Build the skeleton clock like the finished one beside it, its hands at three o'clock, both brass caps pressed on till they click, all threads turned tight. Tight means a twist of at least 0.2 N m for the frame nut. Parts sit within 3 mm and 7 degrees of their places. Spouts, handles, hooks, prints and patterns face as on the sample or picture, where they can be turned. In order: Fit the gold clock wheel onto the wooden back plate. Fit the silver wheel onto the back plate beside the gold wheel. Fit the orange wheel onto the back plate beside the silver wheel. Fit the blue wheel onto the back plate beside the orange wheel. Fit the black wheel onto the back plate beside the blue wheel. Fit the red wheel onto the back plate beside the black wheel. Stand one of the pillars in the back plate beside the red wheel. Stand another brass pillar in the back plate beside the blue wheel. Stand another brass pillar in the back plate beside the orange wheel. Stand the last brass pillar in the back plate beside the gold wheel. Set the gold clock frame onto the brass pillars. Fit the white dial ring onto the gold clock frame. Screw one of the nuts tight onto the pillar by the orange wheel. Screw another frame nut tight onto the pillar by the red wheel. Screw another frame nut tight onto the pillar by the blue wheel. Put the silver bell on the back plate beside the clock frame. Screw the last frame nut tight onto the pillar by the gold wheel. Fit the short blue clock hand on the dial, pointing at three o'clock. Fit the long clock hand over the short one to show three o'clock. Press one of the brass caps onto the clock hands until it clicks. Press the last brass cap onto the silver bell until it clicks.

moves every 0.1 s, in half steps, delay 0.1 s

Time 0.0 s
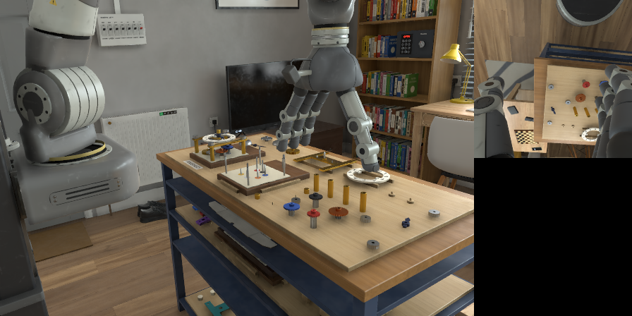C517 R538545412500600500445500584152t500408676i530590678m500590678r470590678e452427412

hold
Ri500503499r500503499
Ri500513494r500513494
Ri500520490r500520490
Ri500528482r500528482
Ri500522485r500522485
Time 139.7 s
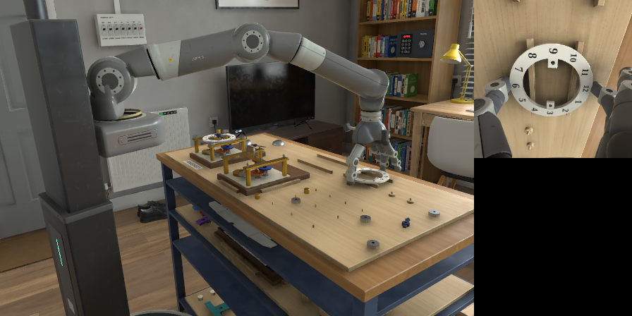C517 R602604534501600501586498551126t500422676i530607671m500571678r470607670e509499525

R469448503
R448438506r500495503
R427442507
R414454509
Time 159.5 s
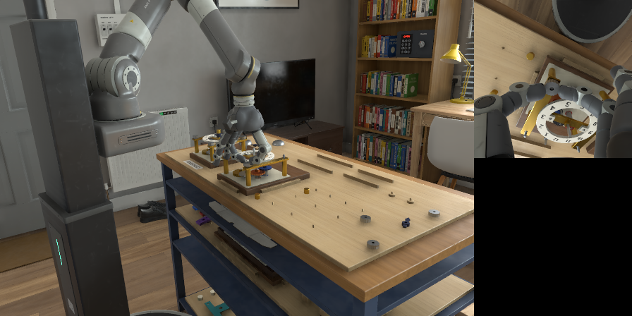C517 R504585521501600500421500561017t500477659i530596676m500518661r470602673e450448568

hold
hold
R500502500501486502500t500514492m500479488e506490487
R500502500501470502500t500505498m500492497r500501500
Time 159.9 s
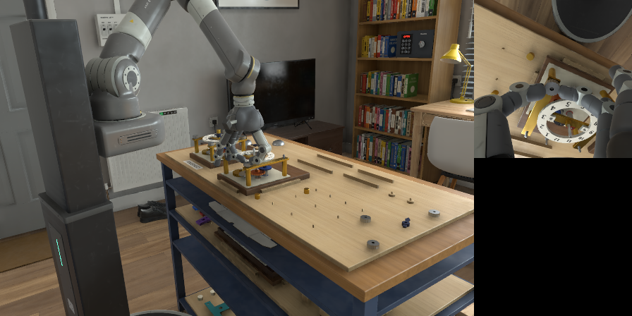C517 R504585521501600500420501560017t500477659i530595676m500518661r470597676e450448569

R500502500500434500500t500499500m500501500
R499502498498400501500t500498500m500502500
R499502498498384501500t500496500m500504500
R501500497500382500500t500496500e509462426
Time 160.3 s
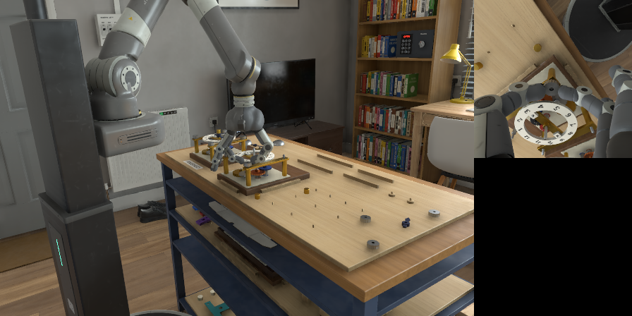C517 R504586520500600499400500507019t500476659i530595676m500519661r470598675e451443561

R501500497500384500500m500503500
R502498499500384500500t500499500i500509496m500502500r500508495
R501498502501384502500t500501500i500517491r500515491
R502500499501386502500i500521487r500516490
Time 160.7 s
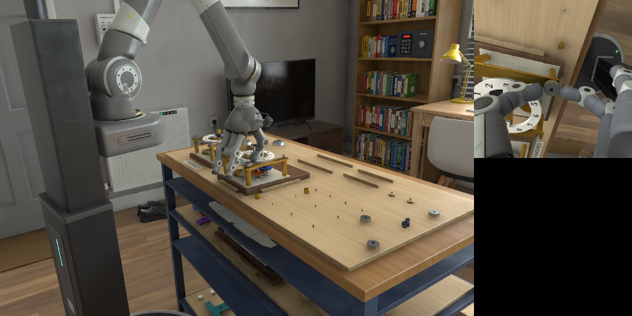C517 R504586520500600500432500426026t500473658i530599675m500522661r470601674e453436546

R501500497500386500500i500519487r500516489
R502500499500384500500t500501499r500513490
R501500502500384500500i500509493m500500499r500510492
R503500501500386500500r500506495
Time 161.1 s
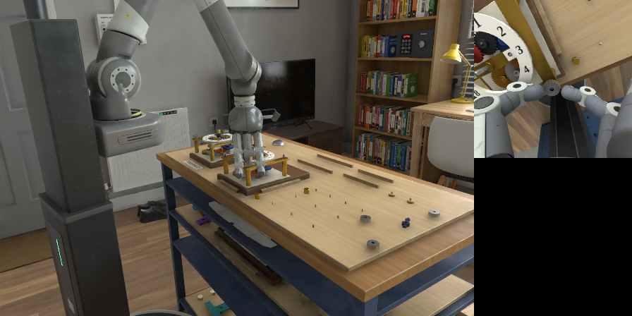C517 R504586520500600499526499403025t500475658i530622660m500523661r470621660e455432533

R500498500501386502500t500501500r500503497
R500500500501386502500i500502498
R501500502500386500500r500501499
R501500502500392500500
